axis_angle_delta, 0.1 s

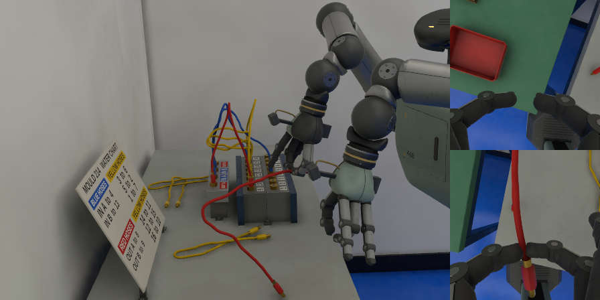R 512 64 291, 32 1 -95, 6 -100 1, 1, tips 0 -11 127, 23 78 145, 0 8 130, -23 89 140. L 533 339 262, 34 2 -94, 1 -100 -2, 17, tips 0 18 129, 23 -103 129, 0 -16 131, -23 -101 131. Base. Camera 907 1186 726, -20 -93 -30, -97 22 -5

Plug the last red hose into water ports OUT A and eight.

right position: 1.6 -0.7 -4.5; rotation: -0.07 0.98 0.17 3.2; gripper: 0.0; thumb: 0.0 1.5 -0.9; index: 0.0 0.0 0.0; middle: 0.0 -2.5 -1.9; ring: 0.0 0.0 0.0
left position: 0.0 -0.1 0.0; rotation: 0.84 0.51 -0.17 0.1; gripper: 1.8; thumb: 0.0 0.0 0.0; index: 0.0 0.1 0.1; ring: 0.0 -0.2 -0.2
base: 0.0 0.0 0.0
